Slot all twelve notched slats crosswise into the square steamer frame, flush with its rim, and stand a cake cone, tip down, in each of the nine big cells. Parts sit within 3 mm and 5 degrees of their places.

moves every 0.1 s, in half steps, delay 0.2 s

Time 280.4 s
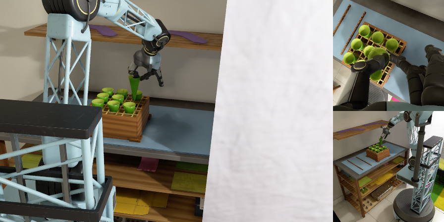C525 R473633610473583549594513531000t500490675i530597676m500509677r470600675e437533483

R496582496500500496500
R498582498
R498570500
R500550500
R500532498
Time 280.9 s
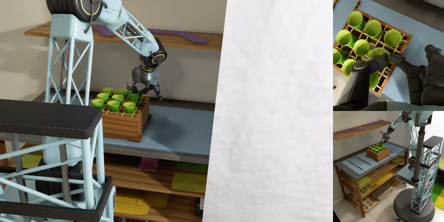C525 R472652610474584548594511531000t500490675i530597676m500509677r470600675e438535490

R500514498
hold
hold
hold
Rt500506498m500490496
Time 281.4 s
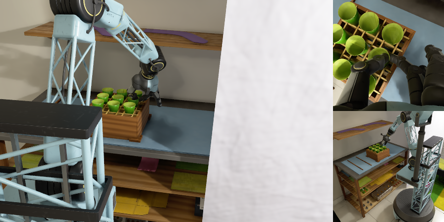C525 R472658609475584549595511531000t500490675i530597676m500509677r470600675e439536494

Rt500500499m500499500
Rt500499500m500501500
hold
Rt500499500m500501500
hold
Rt500495499i500502499m500504499r500502499
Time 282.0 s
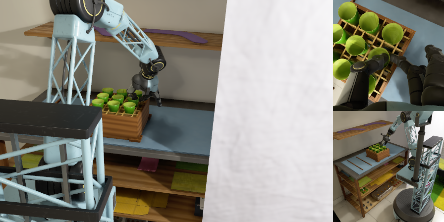C525 R472658609475584548595511531000t500489676i530597676m500511678r470600675e439536494

Rt500489500i500514492m500509500r500513492
Ri500517490r500514491
Ri500516490r500513491
Ri500513491r500512491
Ri500509492r500511491
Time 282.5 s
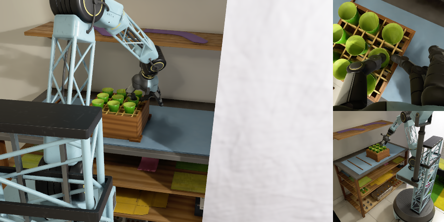C525 R472658609475584548595511531014t500481675i530608670m500518678r470609669e439536494

R500488500r500509493
R500468500i500505496
R508450495494500499500i500507494
R523440484487500495500r500501499
R542438472479500490500
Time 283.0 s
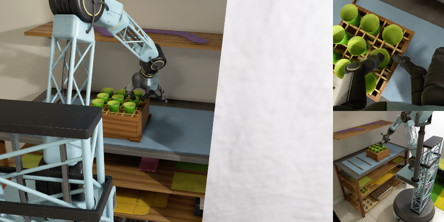C525 R472655609475584548595511530020t500477676i530618663m500520678r470624658e438536492

R558436460470500485500
R563440462468500485500
R555450467473498487500
R542462474479498488500
R528474481485500491500
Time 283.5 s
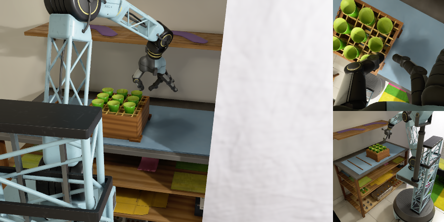C525 R483639601483593531596508528020t500477676i530624658m500520678r470625657e437534488

R517486490489500495500
hold
hold
hold
R500500500
